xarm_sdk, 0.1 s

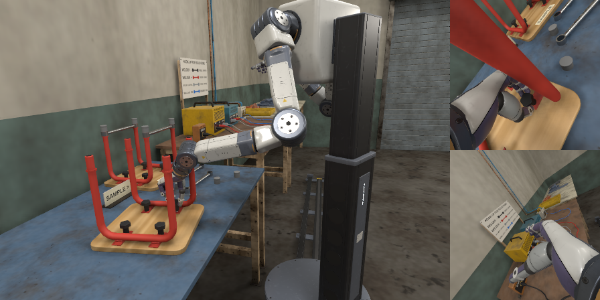R 569 -233 1260, 85 46 -25, 49 -86 11, 96, tips 15 -12 123, 21 106 124, 4 106 125, -13 107 122, -28 104 102. L 267 514 781, 0 1 -100, -99 -17 0, 25, tips 15 -25 124, 24 -66 125, 6 -65 125, -10 -43 56, -22 -42 50. Base. Camera -559 958 1201, 74 -62 -25, -65 -76 -4
right.set_servo_cartesian([569.4, -232.8, 1260.5, 156.2, -74.4, 52.9])
right.set_gripper_position(850)
right.move_thumb(14.9, -12.0, 123.1)
right.move_index(21.1, 105.7, 124.2)
right.move_middle(3.9, 106.3, 125.3)
right.move_ring(-12.5, 106.7, 121.6)
right.move_little(-28.1, 104.4, 102.2)
left.set_servo_cartesian([267.4, 514.4, 780.9, -179.8, 0.4, -80.5])
left.set_gripper_position(222)
left.move_thumb(15.2, -25.4, 124.2)
left.move_index(23.7, -65.5, 125.2)
left.move_middle(6.3, -65.4, 124.8)
left.move_ring(-10.0, -43.3, 55.7)
left.move_little(-21.8, -41.7, 50.4)
base.move(0.0, 0.0, 0.0)

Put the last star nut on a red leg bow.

right.set_servo_cartesian([569.9, -231.8, 1260.4, 156.2, -74.4, 52.8])
left.set_servo_cartesian([267.4, 514.3, 779.9, -180.1, 0.1, -91.0])
left.set_gripper_position(94)
left.move_thumb(17.2, -42.4, 120.2)
left.move_index(22.5, -57.9, 123.2)
left.move_middle(6.1, -60.2, 123.1)
left.move_ring(-10.2, -43.5, 55.6)
left.move_little(-21.4, -41.7, 50.3)
